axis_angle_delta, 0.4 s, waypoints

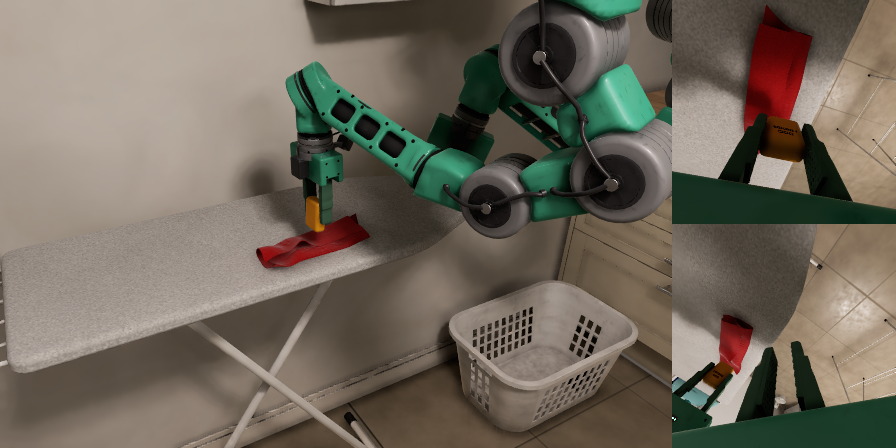R 276 79 993, 22 26 -94, -81 -49 -33, 20. L 406 266 957, -2 -1 -100, -98 19 2, 43. Base. Camera -310 908 1453, 64 -61 -47, -69 -72 0

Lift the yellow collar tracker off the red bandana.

right position: 0.0 0.0 0.0
left position: 0.3 0.3 0.8; rotation: 0.51 -0.84 0.17 1.8; gripper: 3.3
base: 0.0 0.0 0.0
